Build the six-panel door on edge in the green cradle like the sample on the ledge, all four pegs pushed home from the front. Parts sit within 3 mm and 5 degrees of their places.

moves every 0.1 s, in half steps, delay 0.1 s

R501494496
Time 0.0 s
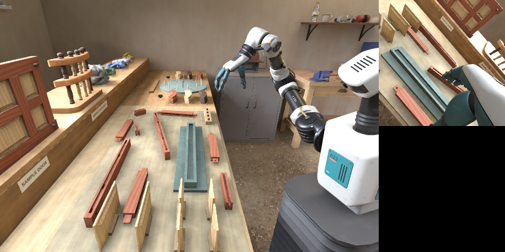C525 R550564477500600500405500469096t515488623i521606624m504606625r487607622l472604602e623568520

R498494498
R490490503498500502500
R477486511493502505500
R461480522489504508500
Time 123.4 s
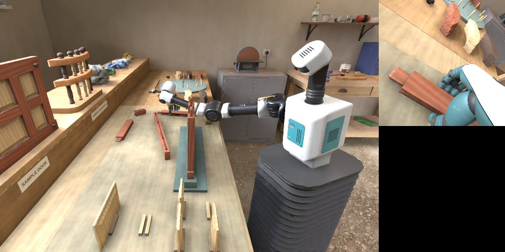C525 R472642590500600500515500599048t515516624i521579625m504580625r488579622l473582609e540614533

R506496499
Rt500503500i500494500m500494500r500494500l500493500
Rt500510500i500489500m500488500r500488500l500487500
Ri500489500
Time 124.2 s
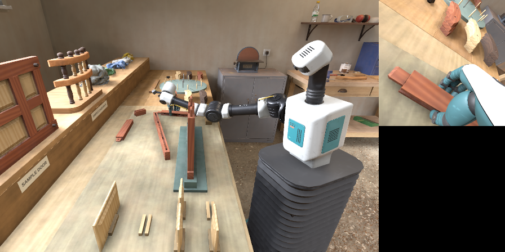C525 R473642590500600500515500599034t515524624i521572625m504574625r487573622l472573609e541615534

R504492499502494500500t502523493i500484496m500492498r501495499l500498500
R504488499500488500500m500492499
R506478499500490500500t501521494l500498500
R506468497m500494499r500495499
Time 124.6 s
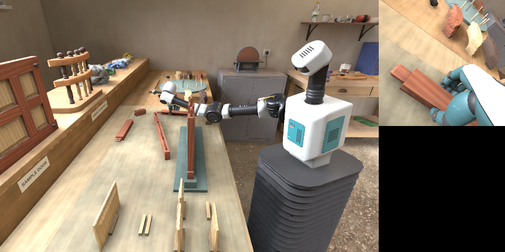C525 R473641590500600500509500600031t517525624i521572625m504572625r488572622l472571609e542617535

R506460497t500522494l500499500
R504458497
R504464497
R504472497
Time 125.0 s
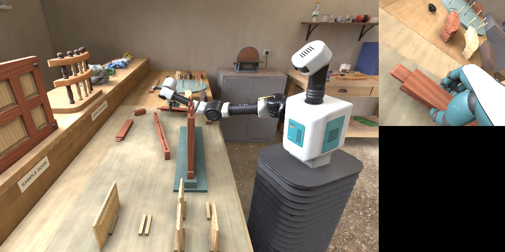C525 R472634590500600500509500600032t516525624i521571625m504571625r487572622l472571609e541614534

R506484497t499523493i500486497l500499500
hold
hold
hold
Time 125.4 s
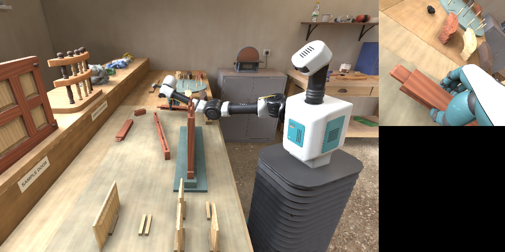C525 R473632590500600500509500600032t516524624i521571625m504571625r487572622l472570609e540612534

R501482496503506510500
R497468490507510519500
R494454485510514527500
R493448483511516531500
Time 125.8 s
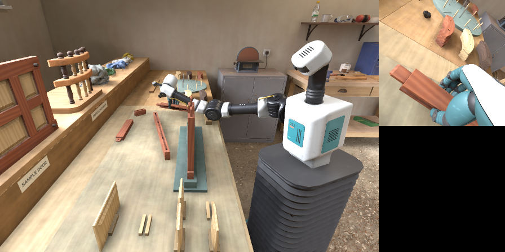C525 R471627589489599505515497599032t516524624i521571625m504571625r487572622l472570609e541614534

R493442481509516535500
R495440479507514535500
R498434476503512536500
R500432474501510536500
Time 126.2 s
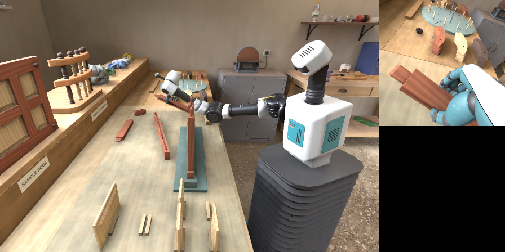C525 R468617586468594512525497597032t516524624i521571625m504571625r487572622l472570609e542617535

R502432471502506538500
R504434471500502540500
R506436473500498540500t498523493r501495499l501499500
R508438474500496538500
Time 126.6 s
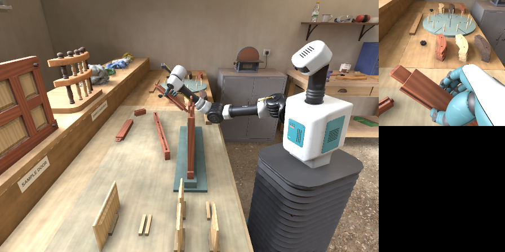C525 R467602579441580513528505596032t516524624i521571625m504571625r487572622l472570609e545620539

R510444474502496538500
R513446476504496538500
R515450476506494538500
R519450475506494538500
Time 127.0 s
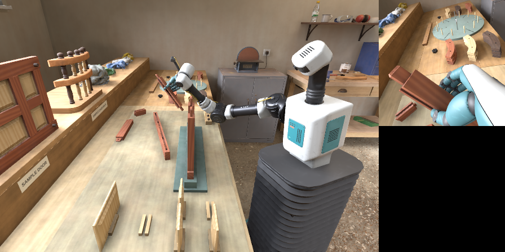C525 R468592575424563513524509597032t514524624i521571625m504571625r488573622l473570609e549622544

R522452474508496537500
R524454474510498537500
R524460474511498533500t500523493i499487497r500494498l499499500
R521466477510498527500
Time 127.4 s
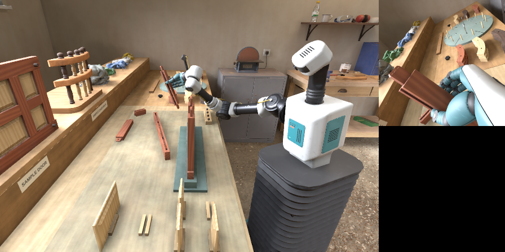C525 R471583570409540514519509598032t514524624i521571625m504571625r488573622l473570609e558622556

R514478484507498517500
hold
R502494498
hold
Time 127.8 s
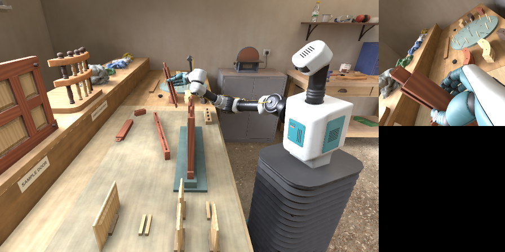C525 R473579568406530515518507598032t514524624i520571625m504571625r487573622l472569609e565618564

hold
R502494498
B499500501
B493502509
B482505524
